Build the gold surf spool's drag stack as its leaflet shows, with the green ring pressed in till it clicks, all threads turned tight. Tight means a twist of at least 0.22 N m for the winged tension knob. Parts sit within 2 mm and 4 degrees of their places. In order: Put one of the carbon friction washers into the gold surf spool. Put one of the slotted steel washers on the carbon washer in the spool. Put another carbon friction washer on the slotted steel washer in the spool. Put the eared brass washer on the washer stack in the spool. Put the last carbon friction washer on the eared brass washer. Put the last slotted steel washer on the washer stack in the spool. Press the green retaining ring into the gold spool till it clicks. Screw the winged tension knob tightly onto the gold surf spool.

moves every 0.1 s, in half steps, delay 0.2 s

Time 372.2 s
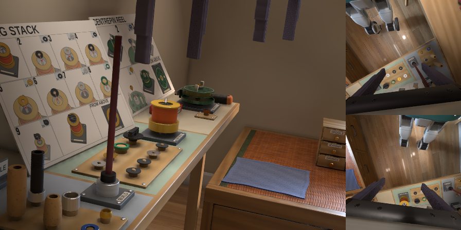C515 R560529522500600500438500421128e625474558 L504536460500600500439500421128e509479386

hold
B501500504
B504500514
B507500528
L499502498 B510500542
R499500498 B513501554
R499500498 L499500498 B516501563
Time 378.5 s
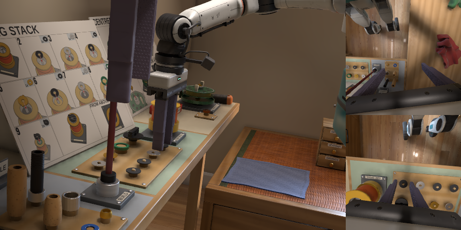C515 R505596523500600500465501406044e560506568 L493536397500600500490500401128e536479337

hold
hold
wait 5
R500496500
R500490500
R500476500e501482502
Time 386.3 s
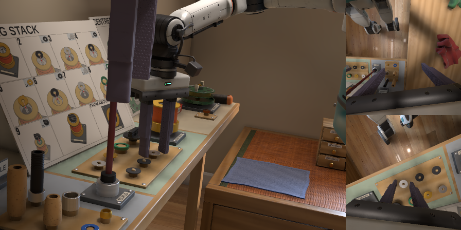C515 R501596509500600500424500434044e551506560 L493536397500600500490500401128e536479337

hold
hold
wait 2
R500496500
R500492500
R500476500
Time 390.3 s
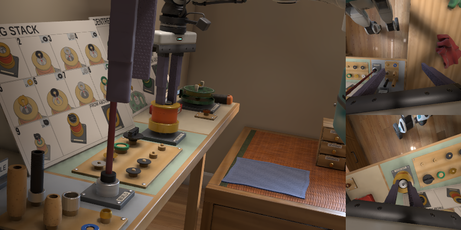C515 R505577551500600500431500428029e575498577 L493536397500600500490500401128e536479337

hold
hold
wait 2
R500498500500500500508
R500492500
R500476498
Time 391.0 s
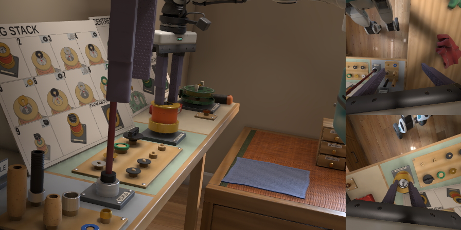C515 R505577551500600500431500428036e575498577 L493536397500600500490500401128e536479337

R500466492500502500500
R494468466500506500500
R488478436500508500500
R486494412500508500500e456490477
R485508404500508500500e449492472
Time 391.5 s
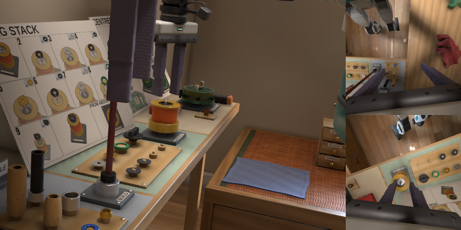C515 R504570546500600500429500430044e574497576 L493536397500600500490500401128e536479337

R486520400500508500500
R484528402500508500500
R484532404498508500500
R485534404498508501500
R486532409500508502500
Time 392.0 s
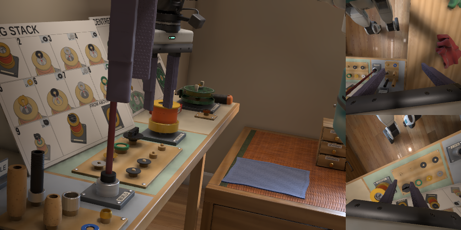C515 R500574520500600501423501436044e559496568 L493536397500600500490500401128e536479337

R487532415500506500500
R488538427498506500500
R490544444498506501500
R495542468500504502500
R499534487500504500500e493512488
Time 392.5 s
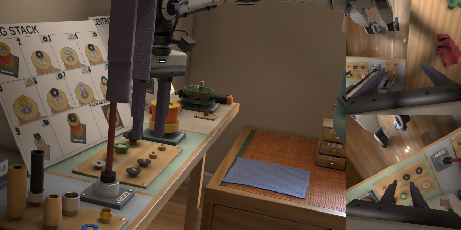C515 R497583499501600500420501441044e545501554 L492536397500600500490500401128e536479337

R499522496e497504495
R500512500
hold
R500500500
hold
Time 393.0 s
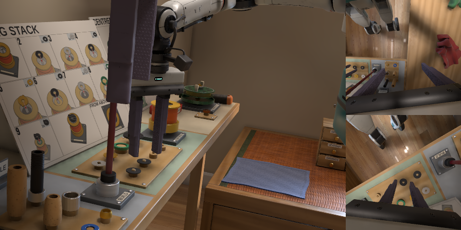C515 R497591494500600500418501443044e542504550 L493536397500600500490500401128e536479337

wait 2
R500504500
R500510500
R500518502
R500522502
R500518500
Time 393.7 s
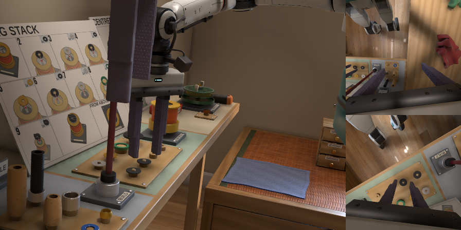C515 R497592494500600500418500443044e542505550 L493536397500600500490500401128e536479337

R498512500
hold
R500502500
R500500500500500500482
hold
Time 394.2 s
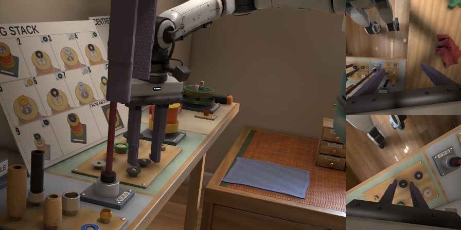C515 R496596494500600500418500443044e542507550 L493536397500600500490500401128e536479337

hold
hold
hold
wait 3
R500496500
R500490500
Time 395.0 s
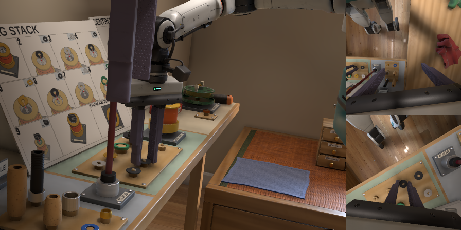C515 R496596494500600500418500443029e542507550 L493536397500600500490500401128e536479337

R500476500
R501460502
R504442517500502500500
R507434539500504500500
R509442566500506500500
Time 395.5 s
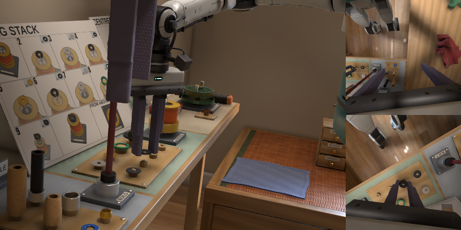C515 R497589495500600500418500443029e543505551 L492536397500600500490500401128e536479337

R513454585500508500500
R515462594500510500500
R515464596500510498500
R514466598500510498500e557480544
R514468600500510500500
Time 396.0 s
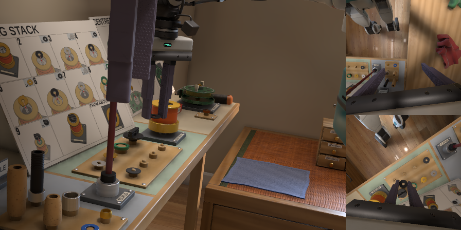C515 R500575515500600500414500449029e554498564 L493536397500600500490500401128e536479337

R516476598500510500500
R516484596502510499500
R512492587502508499500
R510500572500506500500
R507514549500504500500
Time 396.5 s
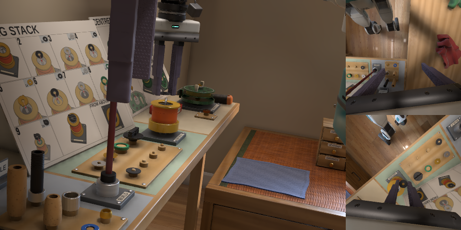C515 R504569542500600500410500457029e570495574 L493536397500600500490500401128e536479337

R504522526502504500500
R502518511
R501510502
R500504500
R500502500
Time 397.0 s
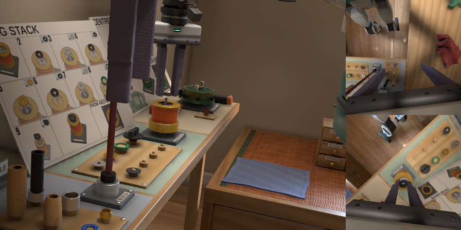C515 R505572551500600500408500460029e576497577 L492536397500600500490500401128e536479337

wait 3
R500502500
R500504498
R500510498
R498514500
R498516500
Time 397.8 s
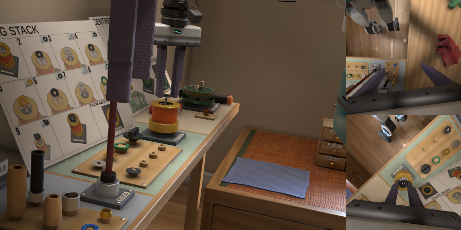C515 R505573551500600500408500460029e576497577 L493536397500600500490500401128e536479337

R500514500
R502510500
R500506500
hold
R500500500500500500507
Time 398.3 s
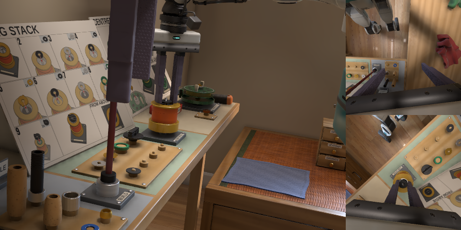C515 R505576551500600500408500460029e575498577 L493536397500600500490500401128e536479337

hold
hold
hold
hold
hold
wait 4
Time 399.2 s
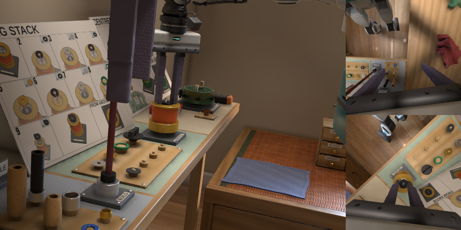C515 R505577551500600500408500460036e575499577 L493536397500600500490500401128e536479337

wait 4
R500498500500500500508
R500492500
R498476500500502500500
R496464493500504500500
R483468467500506500500
R469482439500506500500e454482477
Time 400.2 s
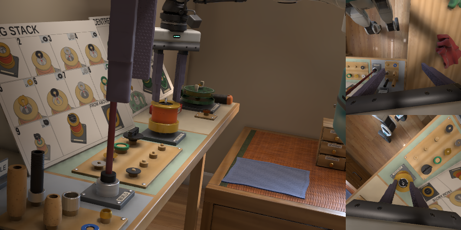C515 R505574551500600500408500461044e575498577 L493536397500600500490500401128e536479337

R459496421500506498500e434488464
R455508411500508500500e428498456
R455520409500508500500
R455528411500508500500
R455532411498508501500
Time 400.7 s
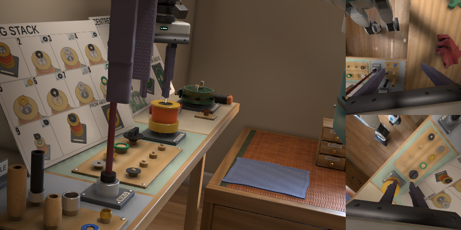C515 R498570537500600500406500466044e562495570 L493536397500600500490500401128e536479337

R455532411498508501500
R458532416500508502500
R459532421500508502500
R466538435500506502500
R473542448500506500500
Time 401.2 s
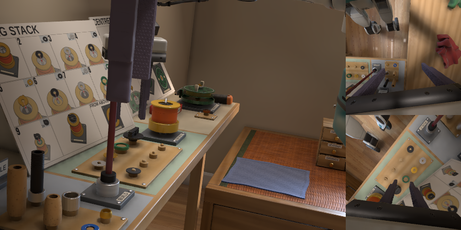C515 R485579511501600500403501474044e545499554 L493536397500600500490500401128e536479337

R483540469
R493536486500502502500
R499524498500502502500
R500512500
R498504500
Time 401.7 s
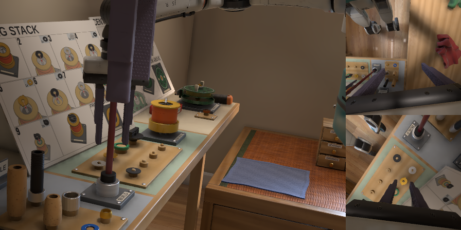C515 R479589499501600500402501479044e537505542 L492536397500600500490500401128e536479337

hold
hold
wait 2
R500504500
R501510502
R501518502
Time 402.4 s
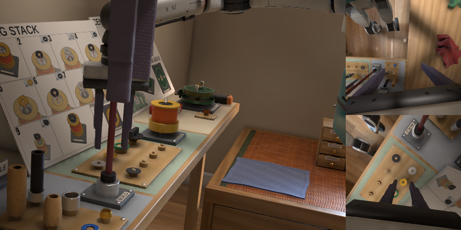C515 R478591499500600500402500479044e537506542 L493536397500600500490500401128e536479337

R500522502
R500520500
R500512500
R500504500
hold
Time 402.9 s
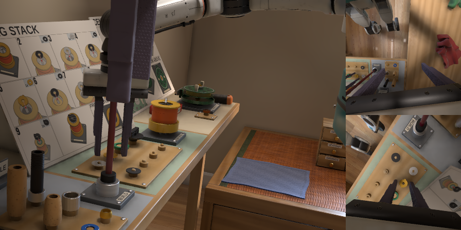C515 R479595499500600500402500479044e537508541 L492536397500600500490500401128e536479337

R500500500500500500482
hold
hold
hold
hold
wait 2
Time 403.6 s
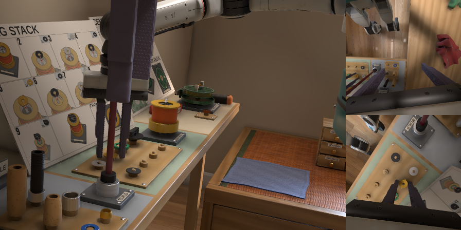C515 R479596499500600500402500479036e537509541 L493536397500600500490500401128e536479337

hold
R500496500
R500490500
R500474500
R501456502500498500500
R508442516500488500500
R517438533500476500500
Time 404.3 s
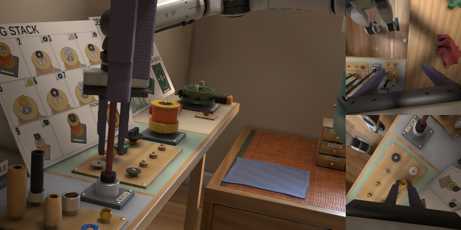C515 R479593499500600500402500479029e537507542 L492536397500600500490500401128e536479337

R522452544500468500500e525466543
R525468549500464500500
R525476549500464500500
R527480552500464498500
R527480552500462498500
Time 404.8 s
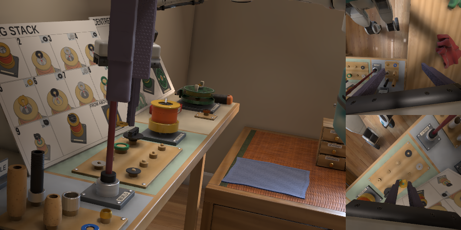C515 R483580508499600500409499458029e543499552 L493536397500600500490500401128e536479337

R527480552500462498500
R525478551500462500500
R525478551500462500500
R527480552500462498500
R527482552500464498500
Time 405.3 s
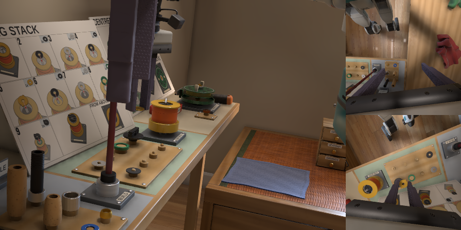C515 R490574522500600500430500429029e553497563 L493536397500600500490500401128e536479337

R527484553500464500500
R528486554500462500500
R530490556500462498500
R529494558500462498500
R528498556500464500500
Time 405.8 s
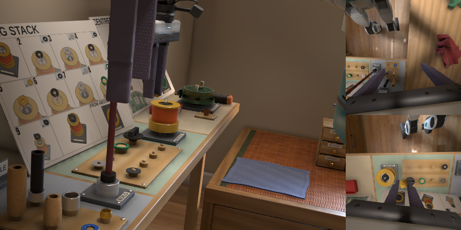C515 R498569536500600499459499409029e564496571 L493536397500600500490500401128e536479337

R525502551502468500500
R518514537502474500500
R511522521500482498500
R506518510500490498500
R501510502500494500500
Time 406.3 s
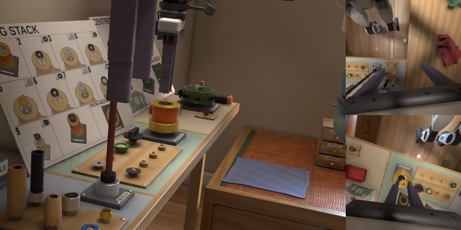C515 R504569549500600500487500401029e575497577 L493536397500600500490500401128e536479337

R500506500
hold
hold
hold
hold
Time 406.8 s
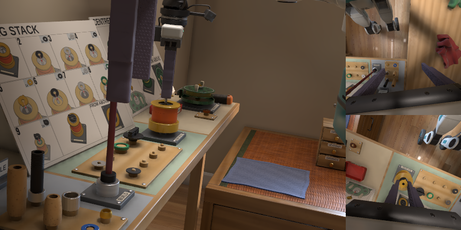C515 R505573551500600500495500400029e575498577 L493536397500600500490500401128e536479337

R500502500
R500504500
R500510500
R500512500
R500514500
R500514500
R500512500
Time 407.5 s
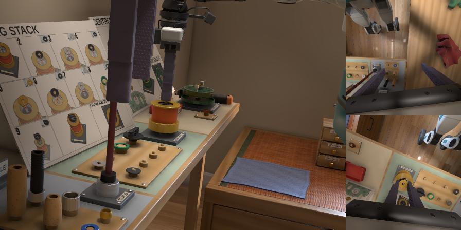C515 R505574551500600500495500400029e575498577 L493536397500600500490500401128e536479337

hold
R500502500
R500502500500500500507
hold
hold
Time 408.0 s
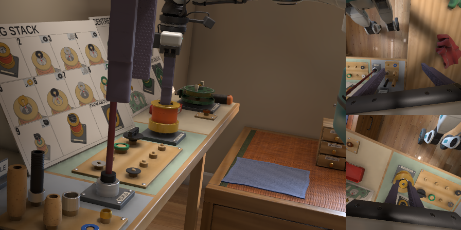C515 R505577551500600500495500400029e575499577 L493536397500600500490500401128e536479337

hold
hold
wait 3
R500496500500500500509e500492498
R500490498
R499476496
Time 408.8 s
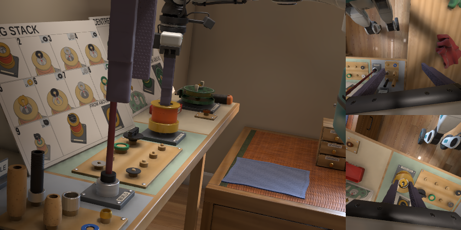C515 R505577551500600500495500400036e575499577 L493536397500600500490500401128e536479337

R498464491
R494468464
R487480431
R483494408
R481506399
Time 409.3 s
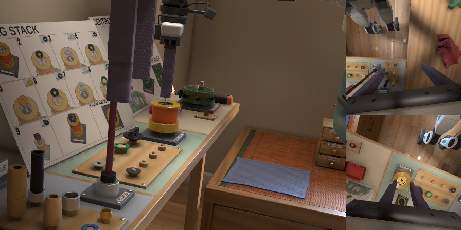C515 R505570548500600500495500400045e574497576 L493536397500600500490500401128e536479337

R481516397e443496464
R482522399
R482524399
R481526399
R481526399
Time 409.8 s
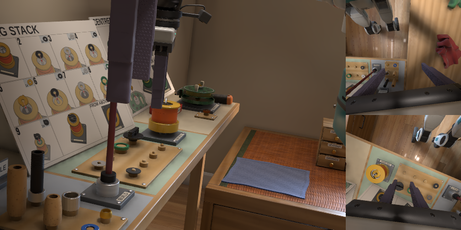C515 R500572521500600500495500400045e558496567 L493536397500600500490500401128e536479337

R482526401
R482524403
R482526410
R485532423
R489538440
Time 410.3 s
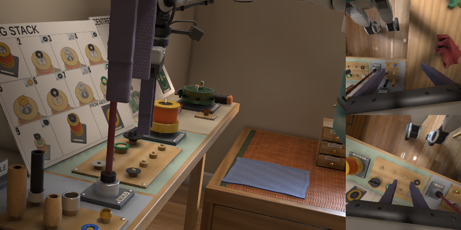C515 R495580494501600500495500400045e542500550 L493536397500600500490500401128e536479337

R492538463
R496536483
R499524494
R500512498
R500504500
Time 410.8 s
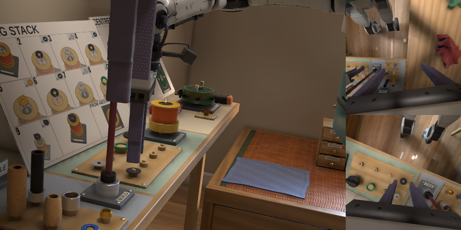C515 R492589480501600500495500400045e536505539 L492536397500600500490500401128e536479337

hold
hold
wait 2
R500504502
R500510502
R500518502
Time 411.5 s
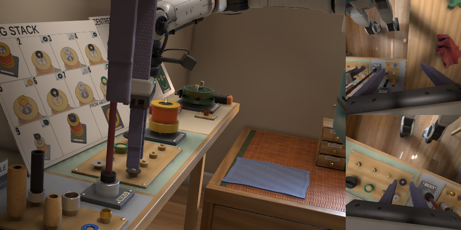C515 R492591480500600500495500400045e536506539 L493536397500600500490500401128e536479337

R500522502e499506496
R500520502e500504498
R500512500e499500498
R500506500
hold
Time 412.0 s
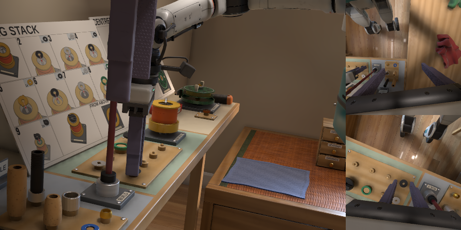C515 R492595480500600500495500400045e536508538 L492536397500600500490500401128e536479337

hold
R500500500500500500481
hold
hold
hold
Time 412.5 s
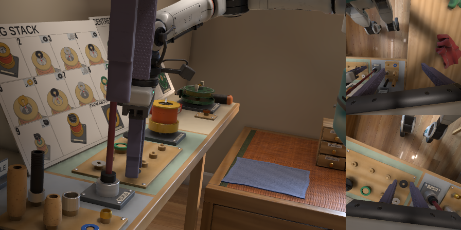C515 R492596480500600500495500400045e536508538 L493536397500600500490500401128e536479337

hold
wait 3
R500496500
R500490500
R500474500
R501458504
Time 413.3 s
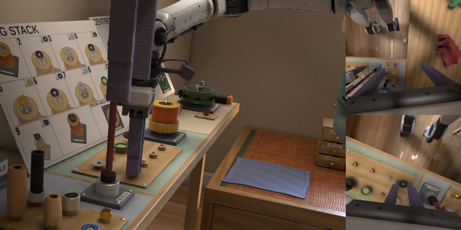C515 R492596480500600500495500400029e536508538 L493536397500600500490500401128e536479337

R503442523
R508436543
R515448569
R518464590
R519472601
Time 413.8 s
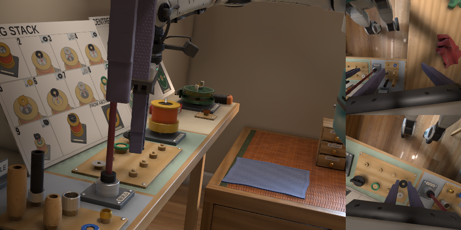C515 R493583485500600500495500400029e538501544 L492536397500600500490500401128e536479337

R519472601
R519472601
R518472601
R518472601
R519476601e563486546
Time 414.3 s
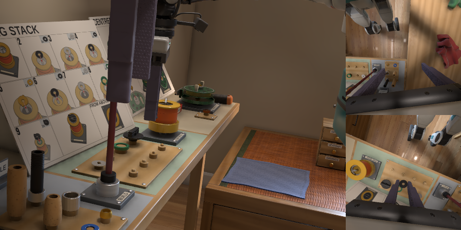C515 R498575511500600500495500400029e553497562 L493536397500600500490500401128e536479337

R519480601
R518486601
R516496590
R515502577
R510512552
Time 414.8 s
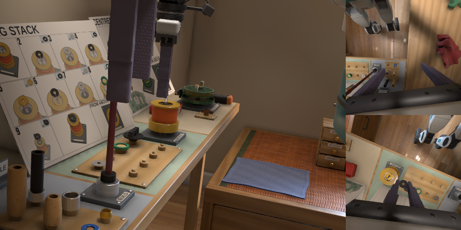C515 R503569539500600499495499400029e569495574 L493536397500600500490500401128e536479337

R506522528
R502520511
R500510502
R500504500
hold
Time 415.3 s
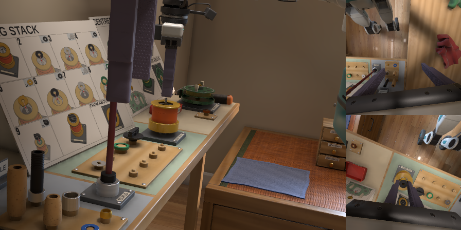C515 R505572551500600500495500400029e575497577 L492536397500600500490500401128e536479337

hold
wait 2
R498502500
R498506500
R500510498
R500512500
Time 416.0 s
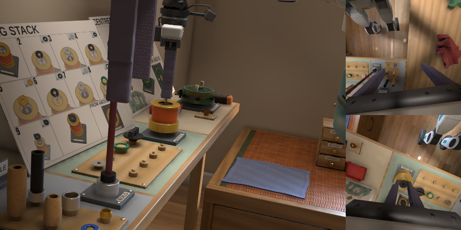C515 R505573551500600500495500400029e575497577 L493536397500600500490500401128e536479337

R500514500
R500514500
R500510500
R500506500
R500504500
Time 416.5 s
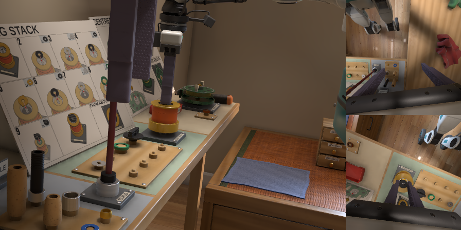C515 R505576551500600500495500400029e575498577 L492536397500600500490500401128e536479337

R500502500500500500510
R500500500500500500507
hold
hold
hold
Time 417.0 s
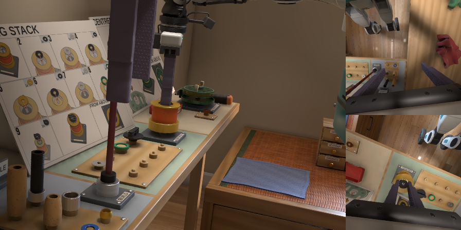C515 R505577551500600500495500400029e575499577 L493536397500600500490500401128e536479337

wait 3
R500496500500500500508
R500490500
R499476498
R496464491
R483468465
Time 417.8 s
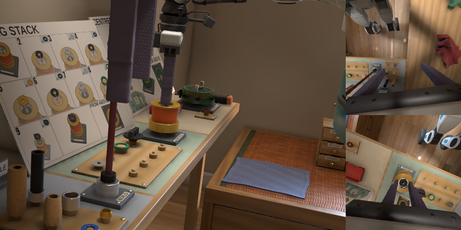C515 R505576551500600500495500400036e575498577 L493536397500600500490500401128e536479337

R470482435e454486477
R460496417e440490467
R456506408e433498460
R456516406e427502450
R456522408
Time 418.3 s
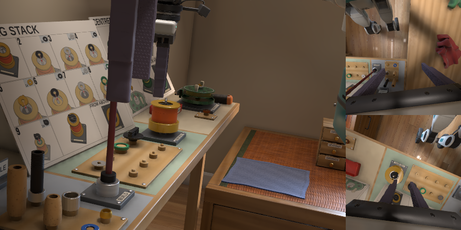C515 R499570539500600500495500400044e566496572 L492536397500600500490500401128e536479337

R456524408
R456526406
R456526408
R458526408
R457524410
